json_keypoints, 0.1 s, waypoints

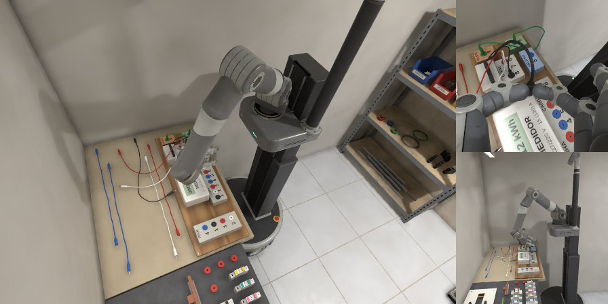R 393 -11 1060, -37 -70 -60, -87 49 -3, 4, tips 0 -16 159, 30 94 177, 0 11 161, -30 95 176. Base. Camera 639 679 1952, -34 -55 -76, -91 40 11
{"arm": {"points": [437.9, 74.1, 1132.7, 403.4, -16.3, 1060.7, 382.8, -4.7, 1060.0], "thumb": [0.0, -16.2, 158.7], "index": [30.3, 94.4, 176.5], "middle": [0.0, 10.7, 161.2], "ring": [-30.3, 94.6, 176.4]}, "base": [0.0, 0.0, 0.000]}

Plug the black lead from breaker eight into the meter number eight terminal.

{"arm": {"points": [448.5, 43.2, 1106.6, 401.7, -48.4, 1044.0, 384.8, -37.9, 1044.4], "thumb": [0.0, 2.7, 145.6], "index": [30.3, 95.3, 176.0], "middle": [0.0, -16.9, 141.6], "ring": [-30.3, 94.0, 176.5]}, "base": [0.6, 0.0, 0.000]}
